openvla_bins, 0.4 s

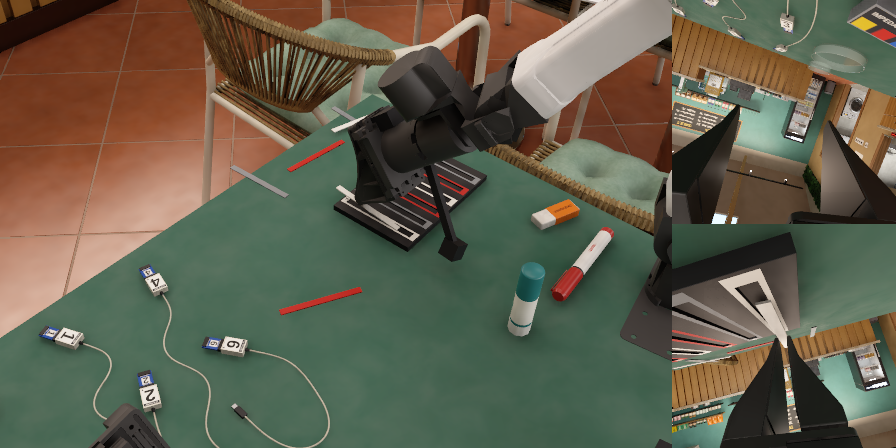R 37 -34 1006, -63 17 75, -62 46 -63, 7. L -180 224 593, -65 -12 75, -63 63 -45, 75. Camera 701, 0 -72 -69

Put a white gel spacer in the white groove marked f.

139 134 127 132 131 126 21 128 128 128 128 128 128 255
